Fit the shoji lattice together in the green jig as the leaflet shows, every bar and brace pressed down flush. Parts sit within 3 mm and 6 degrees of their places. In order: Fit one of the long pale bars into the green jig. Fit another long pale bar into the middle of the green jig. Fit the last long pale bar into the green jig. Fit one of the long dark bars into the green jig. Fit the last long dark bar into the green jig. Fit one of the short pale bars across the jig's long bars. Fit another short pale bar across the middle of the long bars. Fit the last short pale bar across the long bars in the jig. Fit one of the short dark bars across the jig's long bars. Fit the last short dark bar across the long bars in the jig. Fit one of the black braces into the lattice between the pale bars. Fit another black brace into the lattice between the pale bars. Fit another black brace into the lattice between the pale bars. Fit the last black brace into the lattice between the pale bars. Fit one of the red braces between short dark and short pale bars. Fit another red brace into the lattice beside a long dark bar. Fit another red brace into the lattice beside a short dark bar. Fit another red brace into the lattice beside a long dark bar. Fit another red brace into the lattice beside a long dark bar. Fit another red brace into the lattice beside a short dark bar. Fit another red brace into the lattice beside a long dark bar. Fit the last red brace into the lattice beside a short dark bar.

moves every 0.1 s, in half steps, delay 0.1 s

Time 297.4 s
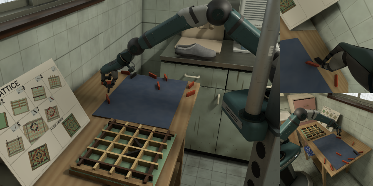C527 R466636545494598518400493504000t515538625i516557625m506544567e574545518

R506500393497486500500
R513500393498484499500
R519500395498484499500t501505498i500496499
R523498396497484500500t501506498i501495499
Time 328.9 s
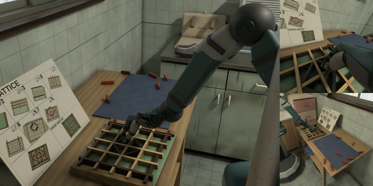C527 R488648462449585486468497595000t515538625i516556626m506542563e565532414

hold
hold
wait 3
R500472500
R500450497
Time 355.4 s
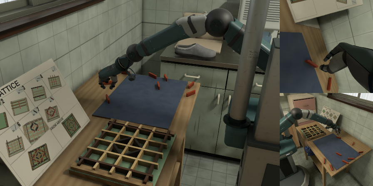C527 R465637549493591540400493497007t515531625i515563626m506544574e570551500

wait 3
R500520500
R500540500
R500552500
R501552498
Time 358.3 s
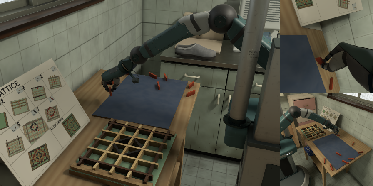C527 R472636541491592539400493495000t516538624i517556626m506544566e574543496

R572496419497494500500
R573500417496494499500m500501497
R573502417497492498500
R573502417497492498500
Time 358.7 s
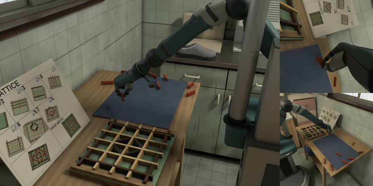C527 R487636524489592537401493490000t516538624i517556626m506545563e584531488

R572500414497492498500
R572500414497490498500
R571500416497490498500
R569502419497490498500
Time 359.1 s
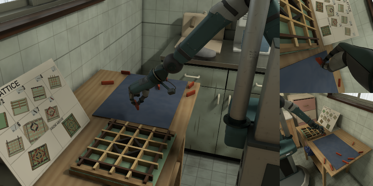C527 R500636508487593535402493484000t516538624i517556626m506545563e592525483

R556502432497490498500
R538500451
R522500472498496499500
R508500486
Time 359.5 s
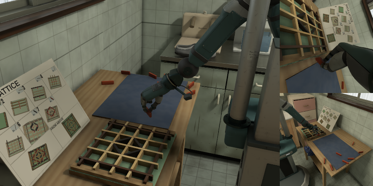C527 R511636495486593533403493478000t516538624i517556626m506545563e601519477

hold
hold
hold
Ri501489496m499498499
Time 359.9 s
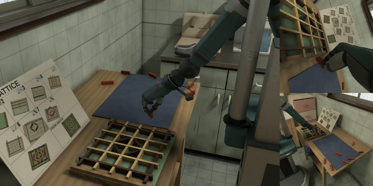C527 R511636495486593533403493477000t516538624i517556626m506545563e601519477

hold
hold
Rm500498500
hold
Rm500499501
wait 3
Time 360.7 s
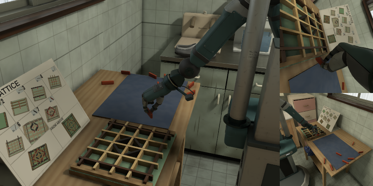C527 R511636494486593533403493477000t516538624i516556626m505542563e601519477

B498500505
B491500519
B484499536
R499500494 B479499545
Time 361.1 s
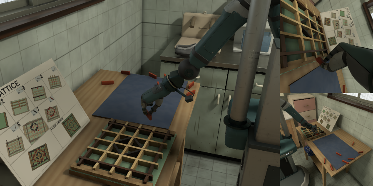C527 R508636484484593532404493472000t516538624i516556626m505542563e599519472

B481499541
B488500526
hold
R502500504
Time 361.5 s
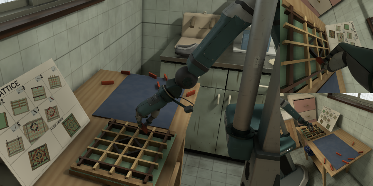C527 R505636469482593531407494464000t516538624i516556626m505542563e596519464

hold
hold
hold
hold
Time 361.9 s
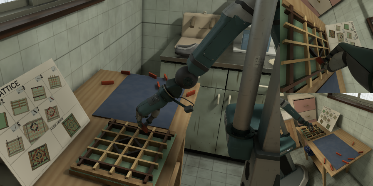C527 R505636469482593531407493464000t516538624i516556626m505542563e596519464

hold
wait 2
R502506504499502502500
R502514507
R501520506499502502500
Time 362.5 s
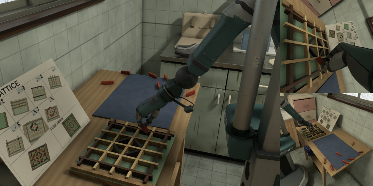C527 R505637470481593530407493465000t516538624i516556626m505542563e595520465

R502520504
R502516501
R502510501
R500504500
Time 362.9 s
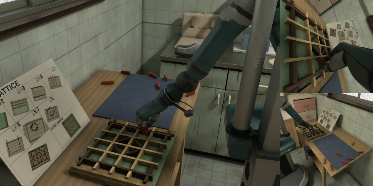C527 R506641470481593530406492466000t516538624i516556626m505542563e593521465

hold
R500500500
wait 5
R502502501
R502504501502500501500
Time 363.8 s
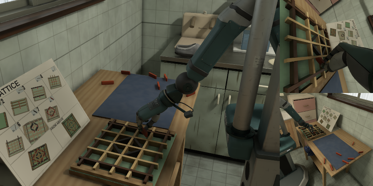C527 R505641470481593530406492466000t516538624i516556626m505542563e592521465

R500504500
R500504500
R500504500
R500504500
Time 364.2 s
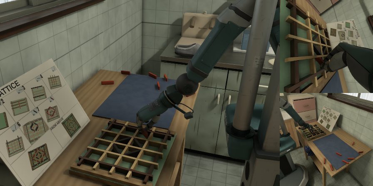C527 R506642470481593531406492466000t516538624i516556626m505542563e592522465

hold
R500502500
hold
hold
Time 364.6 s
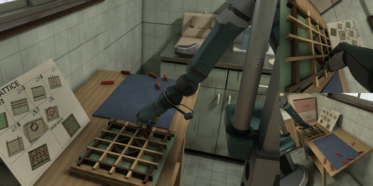C527 R505643471481593531406492466000t516538624i516556626m505542563e591522465

R500498500
hold
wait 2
R500504500
R500508500
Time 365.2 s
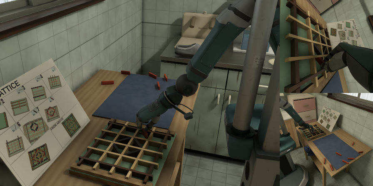C527 R505643471481593531406492466000t516538624i516556626m505542563e591522465

R500514500
R501520498
R501518498
R501514498
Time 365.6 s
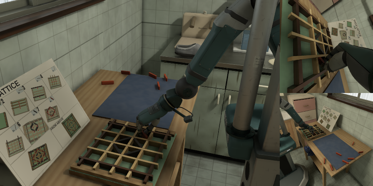C527 R505647470481593531406492466000t516538624i516556626m505542563e588524465

hold
hold
R500500500
hold
hold
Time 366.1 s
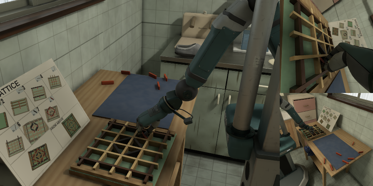C527 R505647470481593531406492466000t516537624i516556626m505541563e587524465

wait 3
Rt500505498i501494498m500499500
Rt501500500i500499500m500500501
Rt500498500i500502500m500501500
Rt500496500i499504500m500501500
Rt500494500i499507499m500500502
Rm500502505
Rt500498500i500504500m501501505
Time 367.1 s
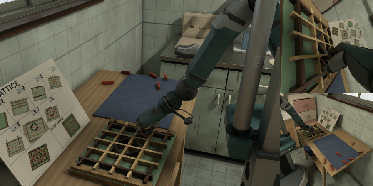C527 R505647470481593531406492466004t515532624i515561625m506542564e587524465

Ri500501500m501500504
Rt500499500m500501504
Rm500501504
R500494500m500501504
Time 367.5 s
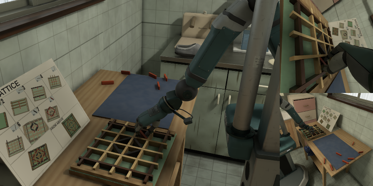C527 R505647470481593531406492466007t515532624i516563625m506543570e587524465

R500484500
R497470500m500500502
R494454501500502500500
R471454508496506499500m500500501
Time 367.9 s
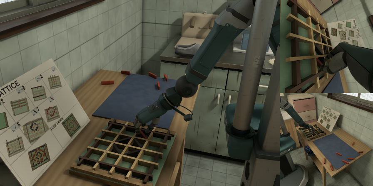C527 R505643470481593531406492466008t515531624i515563625m506544573e590523465

R434470516492510497500
R407488524491512495500
R402496524491514495500
R418498520492512497500
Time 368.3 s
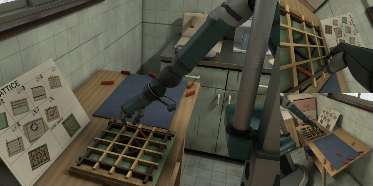C527 R490637474485595527404493474008t515531624i515563625m506544574e588524466

R445498515496508499500
R470498509497504500500
R488500503499502502500
R497500500
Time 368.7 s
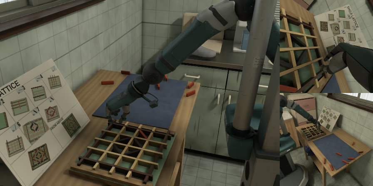C527 R480637477488596524402493479008t515531624i515563625m506544574e579529468

hold
hold
B503500497
B513500487
B526499473
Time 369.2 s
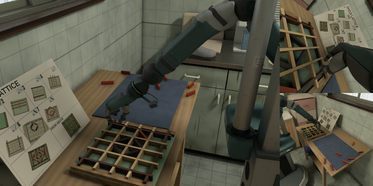C527 R480637478488596524402493479008t515531624i515563625m506544574e580529470

R502498507 B539498457
B549497447
R502500501 B557497441
B561496437
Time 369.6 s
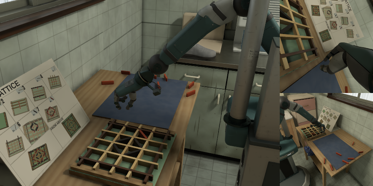C527 R489637514491596526401493492008t515531624i515563625m506544574e589529496

B563496435
B560496439
B555497445
B546497454
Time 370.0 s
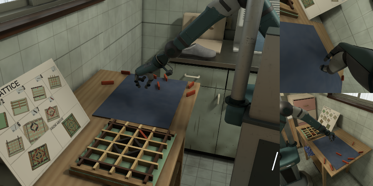C527 R512637564496596527401493511008t515531624i515563625m506544574e605529527

B535498465
B522499480
R498498496
R498500496
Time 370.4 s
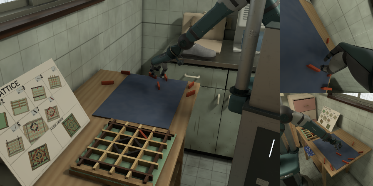C527 R526637587498596527402493519008t515531624i515563625m506544574e614529539

hold
hold
R502500501
hold
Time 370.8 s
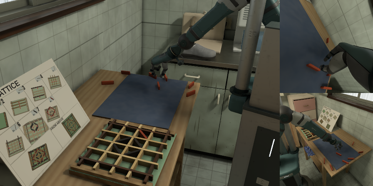C527 R525637586498596527402493519008t515531624i515563625m506544574e613529538

hold
hold
R505512504
R507526508500502500500
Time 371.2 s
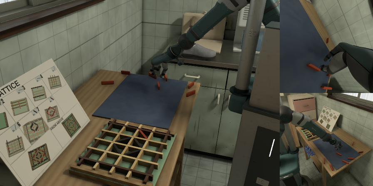C527 R525637586498596527402493519008t515531624i515563625m506544574e613529538

R507538508
R506544505
R505538504
R503532502500500500500
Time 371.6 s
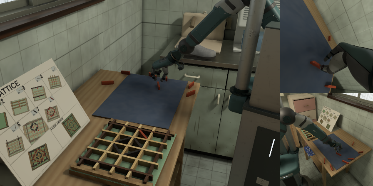C527 R526645587499596527402493520008t515531624i515563625m506544574e610532541

R500522500
R500514500
hold
hold
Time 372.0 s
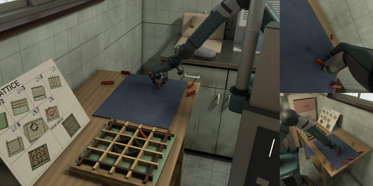C527 R527650588499596527402493520008t515531624i515563625m506544574e608535542

hold
Rt500504500i500496500
hold
Rt500504500i500496500
Rt500504500i501496500
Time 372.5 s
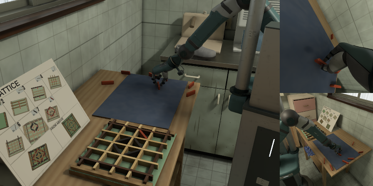C527 R527650588499596527402493520002t515534624i516560625m506544574e608535542

Ri501496500
Rt500504500i501496500
Rt499500500i500499500
Rt500504498i500496498m500500499
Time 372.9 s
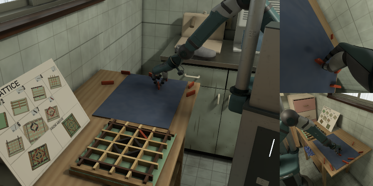C527 R527650588499596527402493520000t515536625i516557626m506544574e608535542

Rt501508497i501492497m500500497
Rt501509497i501491497
R500496500m500500497
R500488500m500500497
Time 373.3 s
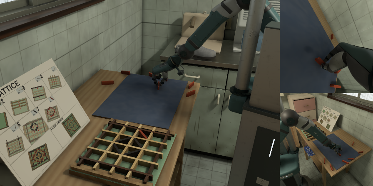C527 R527650588499596527402493520000t515537624i516556625m506544571e608535542

R500472500m500500497
R501458498m500500497
R488448499
R466442498497500500500m500500497
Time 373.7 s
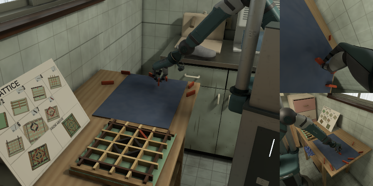C527 R527643588499596527402493520000t515537624i516556625m507544568e610532541

R441456497494500501500
R422478495494500501500
R427496496494500501500m500500497
R447500496496500502500
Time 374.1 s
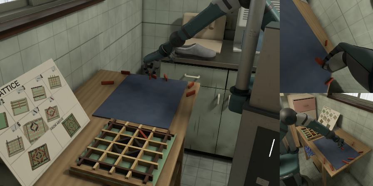C527 R513636587498597523402494520000t515537624i516556625m507544565e608533540

R470498496
R488498499499500502500
hold
R501500498
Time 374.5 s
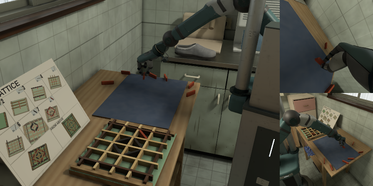C527 R508636587498598522402494521000t515537624i516556625m507544563e604537541

hold
Rm499498499
hold
Rm499498500
hold
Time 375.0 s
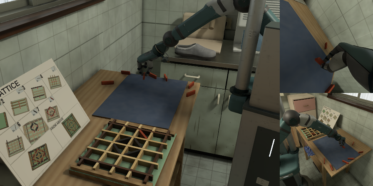C527 R508636586498598522402493521000t515537624i516556625m506543562e604537540

Rm500499501
Rm500499501
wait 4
B498500503
B492500513
B483500526
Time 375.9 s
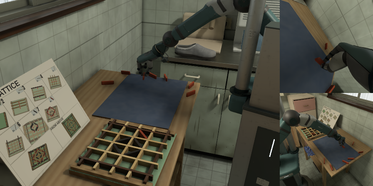C527 R507636585498598521402493520000t515537624i516556625m506541564e604537540

R497500495 B474499537
B467499546
B462499553
B457498562
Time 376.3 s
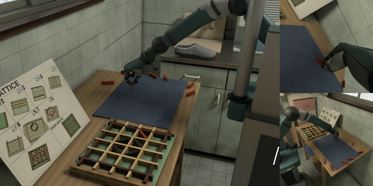C527 R490636553495598521400493506000t515537624i516556625m506541564e594537525

R500500497 B455498569
B454498570
R502498501 B455498569
B458498566
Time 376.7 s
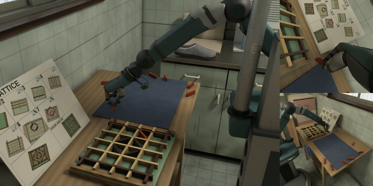C527 R474636501490598519401493485000t515537624i516556625m506541564e581537496

B463498559
B470499549
B477500536
R502500504 B486500523
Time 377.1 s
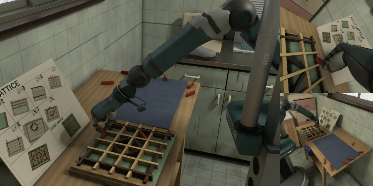C527 R469636458487598518405493468000t515537624i516556625m506541564e575537469

hold
R500498503
R500498503
hold
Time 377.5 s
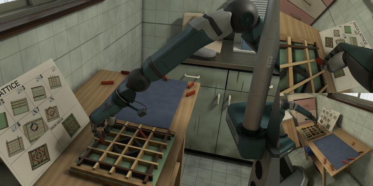C527 R469636453487598517406493466000t515537624i516556625m506541564e575537464

hold
hold
hold
hold
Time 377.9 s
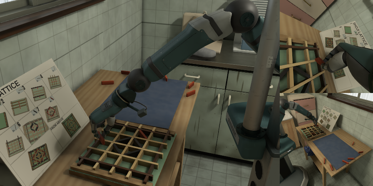C527 R469636452487598517406493466000t515537624i516556625m506541564e575537464

hold
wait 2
R503506505
R504512511499502502500
R504518511
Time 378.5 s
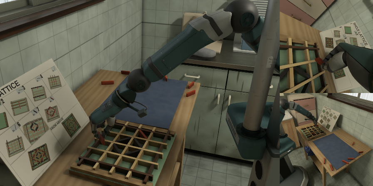C527 R469636452487598517406493466000t515537624i516556625m506541564e575537464

R504522508499502502500
R502518507
R500510503
hold
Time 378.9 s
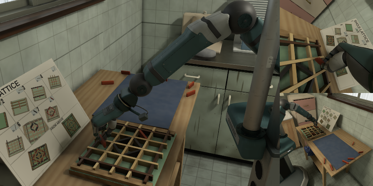C527 R469641454486598517406492467000t515537624i516556625m506541564e574538464

hold
hold
hold
hold
R501500498
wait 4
R500502500
R500504500501498498500
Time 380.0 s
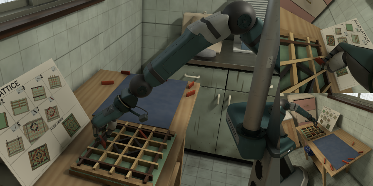C527 R469641454486598517406492467000t515537624i516556625m506541564e573539464

R500506500
R500506500500500500500
R502504501
R502502501
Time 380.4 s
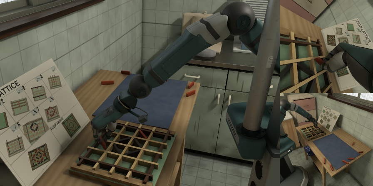C527 R469642454486598517406493467000t515537624i516556625m506541564e573539464

hold
hold
R500500500
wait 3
R499500502
R499504502
R500510500
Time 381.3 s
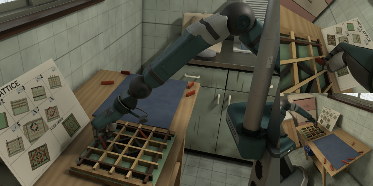C527 R469643454486598517406493467000t515537624i516556625m506541564e572540464

R501514498
R501518498
R502518501
R500514500
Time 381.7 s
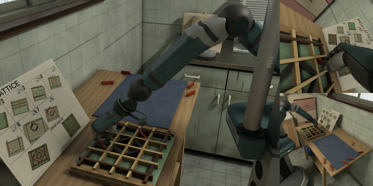C527 R469645454486598517406493467000t515537624i516556625m506541564e571541464

hold
hold
hold
hold
